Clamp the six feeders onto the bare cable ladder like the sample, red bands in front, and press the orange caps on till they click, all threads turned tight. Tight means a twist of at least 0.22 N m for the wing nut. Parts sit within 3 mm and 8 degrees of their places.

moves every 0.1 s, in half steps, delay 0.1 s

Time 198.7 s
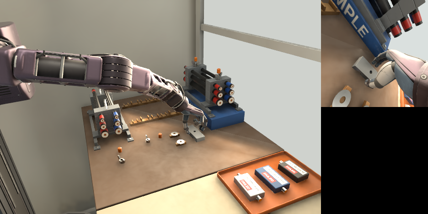C527 R524628450507598481593500537046t513510604i520569605m506568605r492533556l482532550e465552401

hold
Rt500506500i500495500m500495500
hold
Ri500495500m500495500
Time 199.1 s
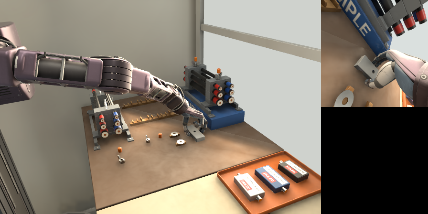C527 R524630450508598480593500537044t513511604i520568605m506567605r492533556l482532550e464553402

Rt500504500i500495500m500495500
Rt500503500i500495500m500495500
Rt500499500i500495500m499500500
Rt500503500i500499500m500499500
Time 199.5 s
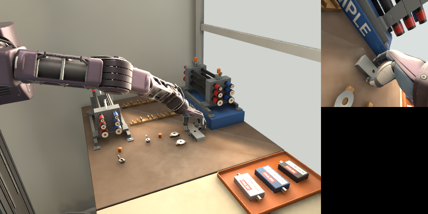C527 R524630450508598480593500537034t513515604i520562606m506561605r492533556l482532550e464553402

Rt501511498i500496499m500496499r500501498l500501498
Rt501519496i499494498m500492497r500500497l501500498
Rt501518496i499492498l501500498
Rt501518496i499490498m499490497r500500498l501500498
